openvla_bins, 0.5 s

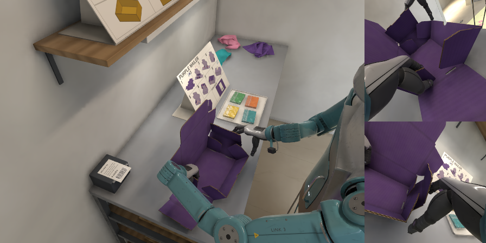R 265 100 1053, -28 63 72, -65 -68 34, 96, tips 15 -12 123, 22 107 124, 4 107 125. L 40 260 991, 8 74 66, -50 61 -62, 0, tips 22 -42 122, 24 -54 124, 5 -52 123. Base. Camera 1667, -2 -73 -68

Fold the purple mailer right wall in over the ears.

112 137 122 165 138 135 255 128 128 128 127 124 128 128 128 128 128 128 128 128 128 128 0 128 128 128 128 128 128 128 128 128 128 128 128
